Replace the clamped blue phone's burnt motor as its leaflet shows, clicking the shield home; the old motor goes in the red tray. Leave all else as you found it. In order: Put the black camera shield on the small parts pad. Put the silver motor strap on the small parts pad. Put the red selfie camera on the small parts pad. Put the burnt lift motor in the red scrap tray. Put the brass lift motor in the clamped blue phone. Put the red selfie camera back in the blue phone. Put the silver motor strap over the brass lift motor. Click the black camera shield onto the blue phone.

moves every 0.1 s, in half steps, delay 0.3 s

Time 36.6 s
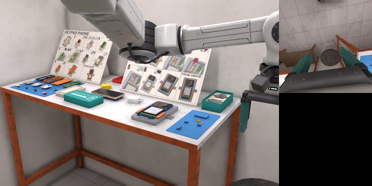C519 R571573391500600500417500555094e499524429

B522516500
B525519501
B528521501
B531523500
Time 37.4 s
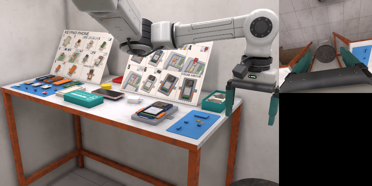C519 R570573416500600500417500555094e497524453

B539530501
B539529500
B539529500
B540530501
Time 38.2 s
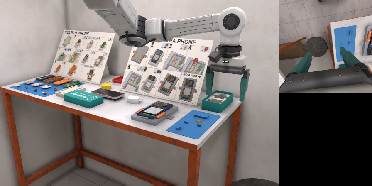C519 R567573459500600500417500555094e494524494

B533524500
B530522501
B527521501
B524519500
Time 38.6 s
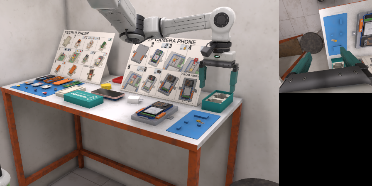C519 R566573478500600500417500555094e493525515

B522516500
B518513500
B514511500
B510508500
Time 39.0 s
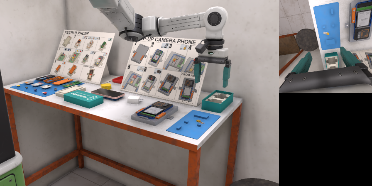C519 R565573493500600500416500555094e492524530

B507505500
hold
hold
hold
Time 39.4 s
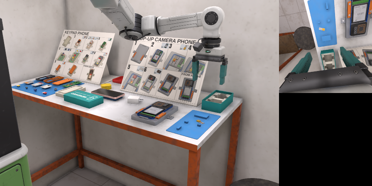C519 R564573500500600500416500555094e492524538

hold
R488506504500500500460
R474512508500502500460
R452524515500502500460
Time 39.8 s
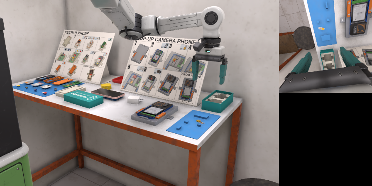C519 R564573501500600500416500555094e492524539

R433534521500502500460
R422542527500500500460e408514501
R420544527500500500460
R420546527500500500460
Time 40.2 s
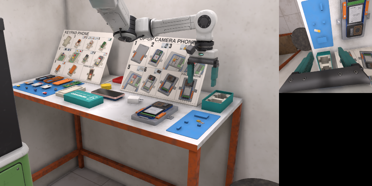C519 R557577503500600500417500556077e485526539

R421548525500502500500
R425548526
R432546522e424496486
R450536516499502502500e446494489
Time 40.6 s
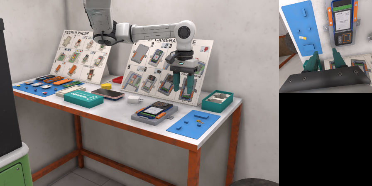C519 R540587509501600500417500556041e465530538

R466524511e467496492
R485512505
hold
R500500500
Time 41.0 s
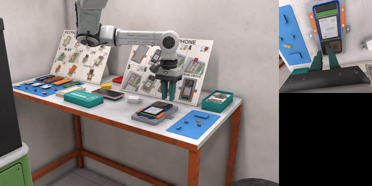C519 R527596513500600500418500557024e449530535

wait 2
R500508500
R500518500
R500520500
R498516499
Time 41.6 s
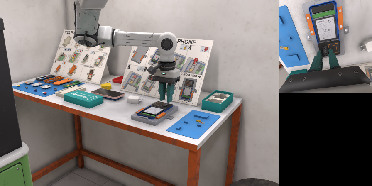C519 R526597514500600500418500557024e447530535

R498510499
R500506500
hold
hold
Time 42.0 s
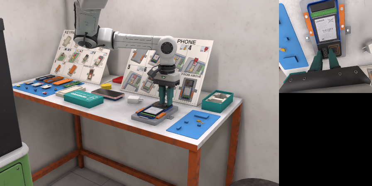C519 R526601514500600500418500557024e446531534

R500500500500500500476
hold
hold
hold
hold
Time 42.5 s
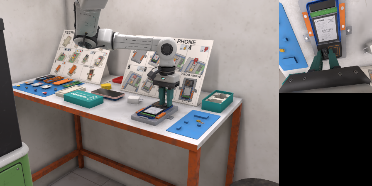C519 R526602514500600500418500557024e446532534

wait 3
R500496500
R500492500
R500484500
R501482498
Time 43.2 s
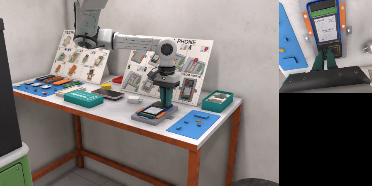C519 R526602514500600500418500557015e446532534

R511484493
R526488488
R549492477
R567494467
